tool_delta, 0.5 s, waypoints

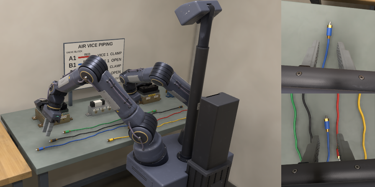R 30 761 1629, 27 94 20, 59 0 -81, 32. L -399 765 1313, -26 95 -19, -60 -1 80, 32. Base. Camera 861, 3 38 93, 100 -7 0

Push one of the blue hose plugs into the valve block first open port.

R494499513500502499500 L499502509501503501500 B500500500
